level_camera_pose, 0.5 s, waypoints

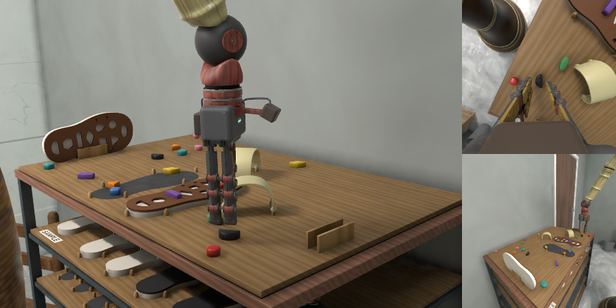R -16 301 856, 0 100 0, 29 0 96, 33. Base. Camera 369, -1 24 97, 100 3 0
R496575464500600500529500596033 B500500500

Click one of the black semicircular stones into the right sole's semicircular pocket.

R496582464500600500527500596014
